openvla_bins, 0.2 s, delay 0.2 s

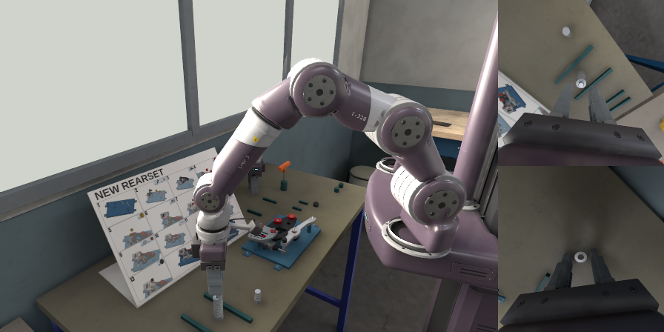R 17 94 1332, 0 92 39, -19 -38 91, 36. L -73 258 712, 0 92 38, 1 38 -92, 33. Base. Camera 623, 0 -92 -39

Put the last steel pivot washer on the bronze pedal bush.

128 128 128 128 128 128 98 128 128 128 128 128 128 88 128 128 128
